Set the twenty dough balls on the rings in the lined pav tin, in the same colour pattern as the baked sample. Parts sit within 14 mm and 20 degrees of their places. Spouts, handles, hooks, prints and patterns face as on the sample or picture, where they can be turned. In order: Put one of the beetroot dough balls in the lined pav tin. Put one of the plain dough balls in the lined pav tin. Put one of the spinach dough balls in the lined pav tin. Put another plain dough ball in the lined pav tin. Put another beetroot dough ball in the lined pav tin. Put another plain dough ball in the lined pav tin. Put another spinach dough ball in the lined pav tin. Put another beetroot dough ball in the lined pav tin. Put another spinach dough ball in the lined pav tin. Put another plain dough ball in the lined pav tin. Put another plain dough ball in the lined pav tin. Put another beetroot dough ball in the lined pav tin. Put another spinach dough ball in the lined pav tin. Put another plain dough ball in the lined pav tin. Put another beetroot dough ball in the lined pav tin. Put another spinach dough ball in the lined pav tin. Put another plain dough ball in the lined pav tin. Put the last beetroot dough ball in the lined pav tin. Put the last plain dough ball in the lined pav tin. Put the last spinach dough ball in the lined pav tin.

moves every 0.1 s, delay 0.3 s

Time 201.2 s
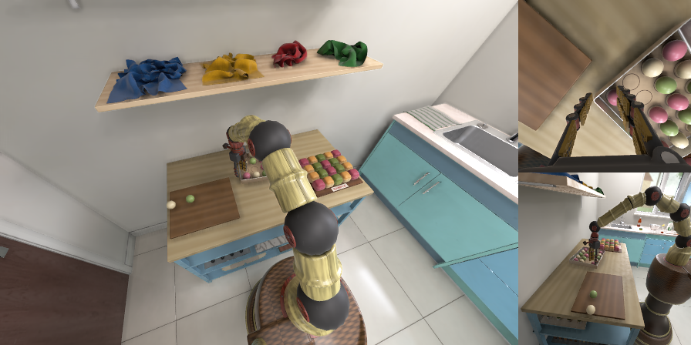C550 R471696416500600500546500589052e508571334

R455498474
R454498474499498501500
R454498475499497501500
R454498475500497501500
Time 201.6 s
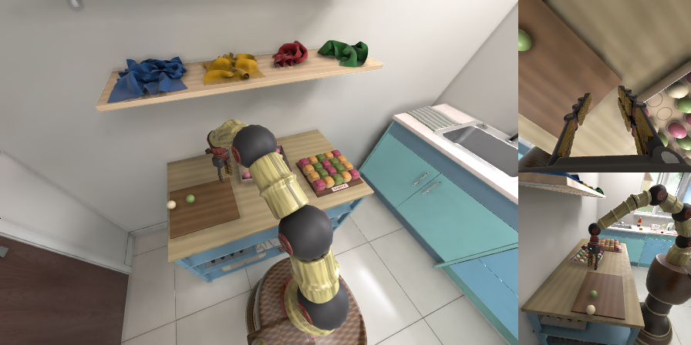C550 R450695405501600501542499591056e499571329

R455499474500497500500
R455498474500497500500
R455499474500497501500
R454497475500497501500
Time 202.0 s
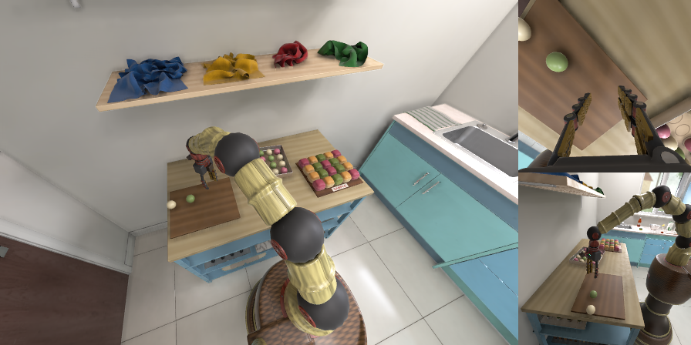C550 R430696394500600500539500592056e489573324

R455498475500498501500
R455499475500498501500
R455500475500497501500
R456501475500497501500
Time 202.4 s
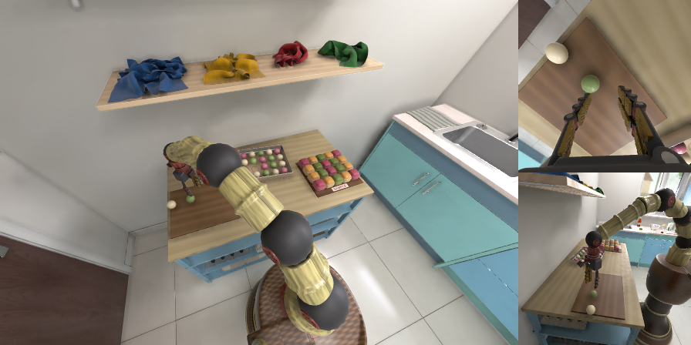C550 R409695383501600500534499594056e478578319

R464503479499498501500
R474503484499498501500
R486503491
R497502496
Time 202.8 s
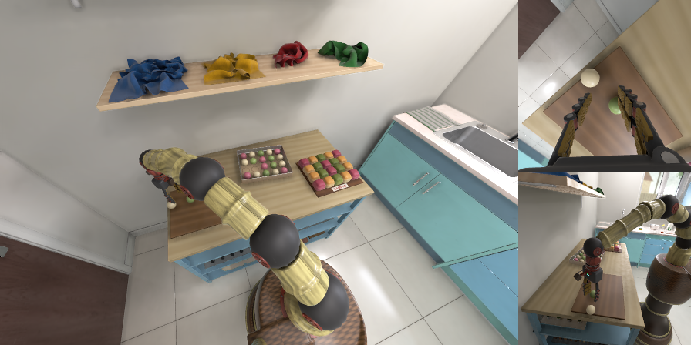C550 R389696372501600501531499595056e468585315

R501499499
hold
hold
hold
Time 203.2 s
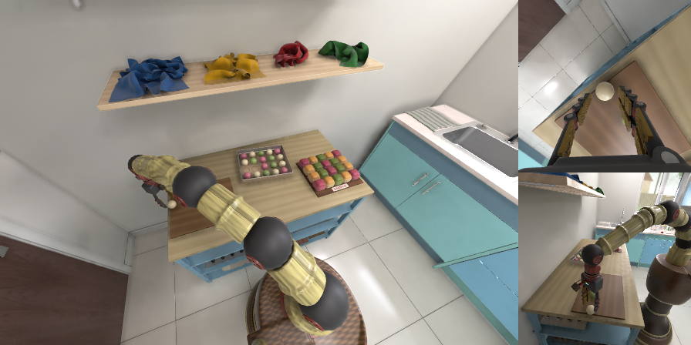C550 R382698368500600500529500596056e464590313

R502507500
R502514500
R502519499
R501516500
